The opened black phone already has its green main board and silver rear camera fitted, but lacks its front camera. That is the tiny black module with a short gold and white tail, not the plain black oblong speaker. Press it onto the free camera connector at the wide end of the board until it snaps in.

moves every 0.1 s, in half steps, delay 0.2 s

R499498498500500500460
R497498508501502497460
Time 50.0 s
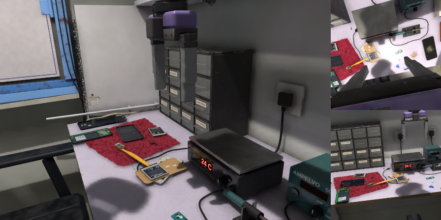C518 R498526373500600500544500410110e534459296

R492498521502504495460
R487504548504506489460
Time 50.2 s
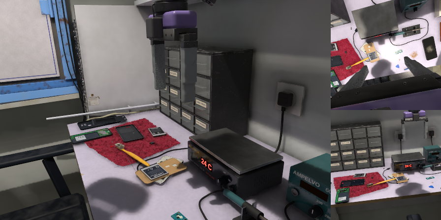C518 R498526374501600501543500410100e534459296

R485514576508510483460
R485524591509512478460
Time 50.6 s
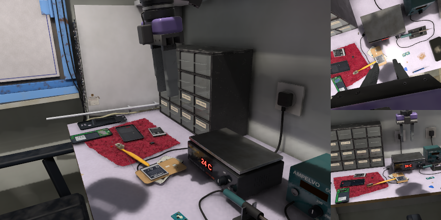C518 R495530389512599504537500407024e530457313

R502544588510512475500
R504550584509512476500
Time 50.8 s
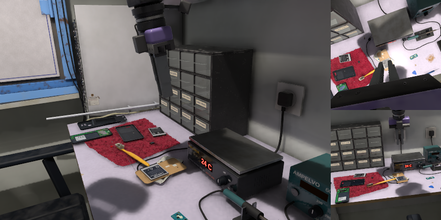C518 R495534399521598506532499405015e527457323

R509554580509514476500
R517560574509514476500
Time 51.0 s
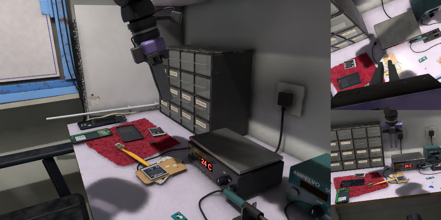C518 R495540408530595508528499404015e522460334

R523564567507512477500
R528568560507512477500
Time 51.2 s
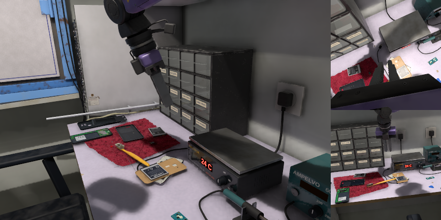C518 R497547417539592508522499402015e517463343

R536570552506512475500
R538566538506510480500
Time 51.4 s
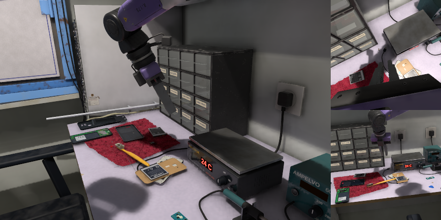C518 R500555424547588507517499401015e512468351

R534556521504506485500
R527540510
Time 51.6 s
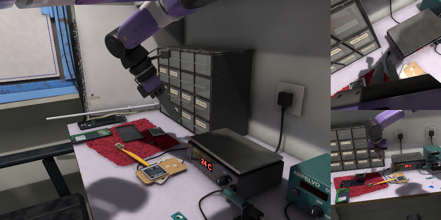C518 R504563428554584506513499401015e508474356

R517522503
R509510500
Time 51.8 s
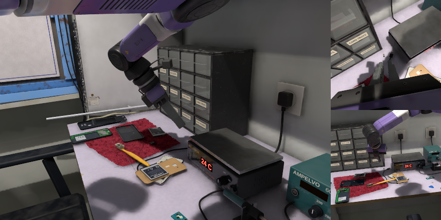C518 R507568430557582506512499401015e507478357

hold
hold
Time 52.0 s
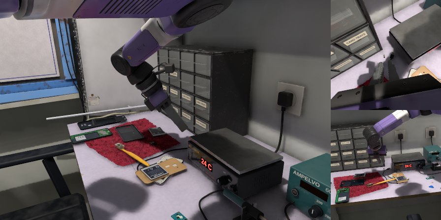C518 R508569430557582506512500401015e507478357

hold
hold
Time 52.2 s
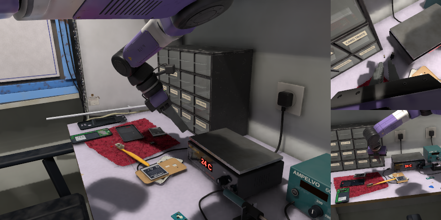C518 R508569430557582507512500401015e507479357

hold
R501494497
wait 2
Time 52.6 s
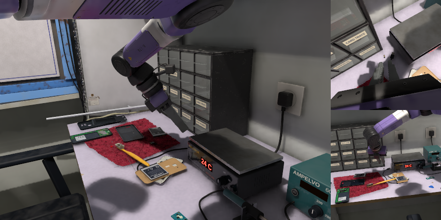C518 R508569430557582507512500401015e507478357

R501498497
R509504500
R517514503
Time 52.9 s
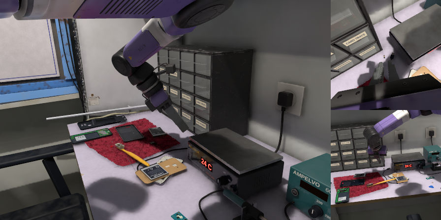C518 R508569430557582507512500401015e507478357

R527526505
R537534507
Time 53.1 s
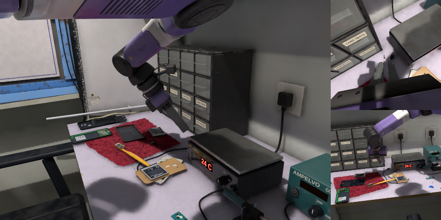C518 R510570430557582507512500401015e507480357

R539536508
R535536508
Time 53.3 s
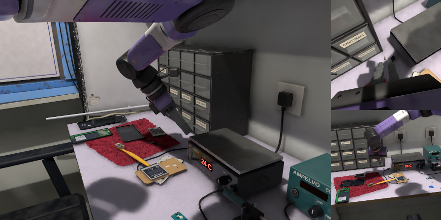C518 R513574431557582506512500401015e507482357

R524526504
R513516500
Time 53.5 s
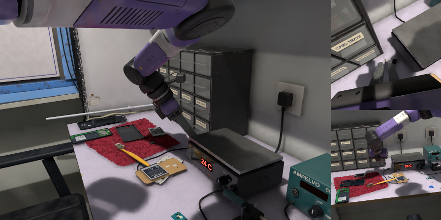C518 R517579432557582506512500401015e507486357

R506504499
R502498499
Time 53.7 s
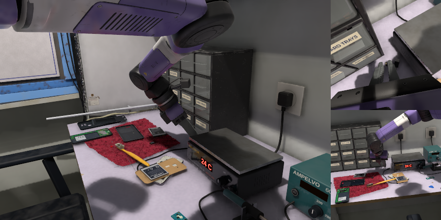C518 R520582433557582506512500401015e507487357

hold
hold
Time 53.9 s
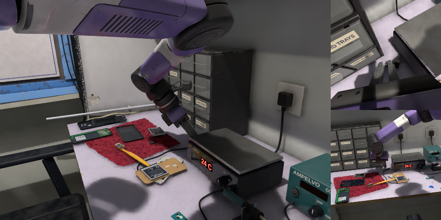C518 R520582433557582506512500401015e507487357

R506502499
R513510500
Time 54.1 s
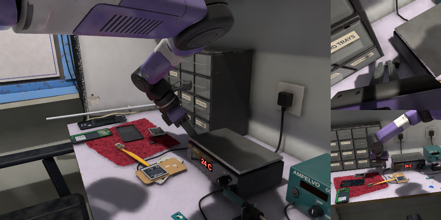C518 R520582433557582507512500401015e507487357

R511510499
R506506499
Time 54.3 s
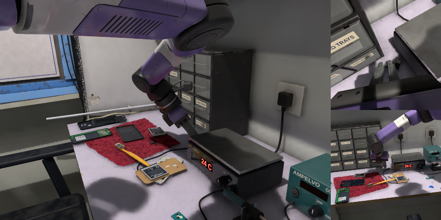C518 R522584433557582507512500401015e507488357

R504506498
R502508499
